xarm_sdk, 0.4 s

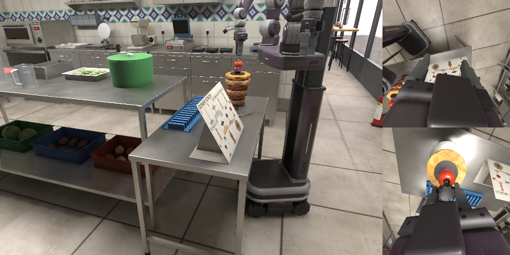R 269 -112 1085, -1 -1 -100, -5 100 -1, 40. L 125 478 1167, 2 10 -100, 71 70 8, 77. Base. Camera 651 1520 1328, -4 -91 -41, -100 5 -3
right.set_servo_cartesian([268.8, -112.5, 1085.0, -179.6, -0.8, -177.0])
right.set_gripper_position(358)
left.set_servo_cartesian([125.5, 477.8, 1166.9, 175.2, -3.0, 135.1])
left.set_gripper_position(699)
base.move(0.0, 0.0, 0.0)

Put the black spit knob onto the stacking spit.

right.set_servo_cartesian([270.2, -112.5, 1073.9, -179.7, -0.5, -176.9])
right.set_gripper_position(272)
left.set_servo_cartesian([125.9, 477.9, 1166.7, 175.2, -3.0, 135.1])
